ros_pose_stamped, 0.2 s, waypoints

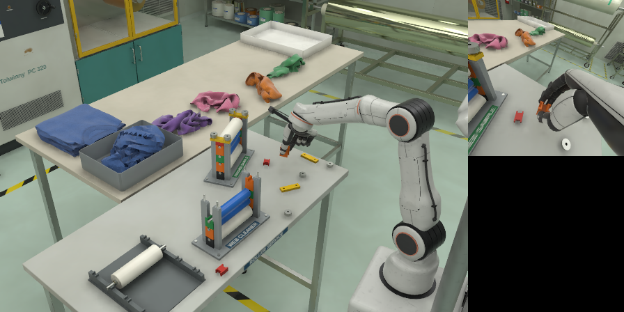R 641 -292 79, 34 2 -94, 7 -100 1, 17, tips 21 46 176, 34 84 178, 9 85 178, -14 58 84, -30 58 76. Base. Camera -46 1205 1103, 44 -71 -54, -85 -52 0
pose: {position: {x: 0.6405, y: -0.2922, z: 0.0795}, orientation: {x: -0.984, y: -0.035, z: -0.175, w: 0.002}}
gripper: {position: 0.0174}
thumb: {thumb_x: 0.0213, thumb_y: 0.0460, thumb_z: 0.1759}
index: {index_x: 0.0342, index_y: 0.0840, index_z: 0.1780}
middle: {middle_x: 0.0085, middle_y: 0.0855, middle_z: 0.1776}
ring: {ring_x: -0.0141, ring_y: 0.0577, ring_z: 0.0841}
little: {little_x: -0.0302, little_y: 0.0581, little_z: 0.0761}
base: {forward: 0.0000, left: 0.0000, turn_left: 0.000}

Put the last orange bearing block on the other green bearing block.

pose: {position: {x: 0.6397, y: -0.2363, z: 0.1107}, orientation: {x: -0.984, y: -0.021, z: -0.175, w: 0.006}}
gripper: {position: 0.0026}
thumb: {thumb_x: 0.0241, thumb_y: 0.0686, thumb_z: 0.1684}
index: {index_x: 0.0318, index_y: 0.0712, index_z: 0.1737}
middle: {middle_x: 0.0080, middle_y: 0.0748, middle_z: 0.1734}
ring: {ring_x: -0.0147, ring_y: 0.0583, ring_z: 0.0812}
little: {little_x: -0.0298, little_y: 0.0587, little_z: 0.0740}
base: {forward: 0.0002, left: 0.0001, turn_left: 0.000}
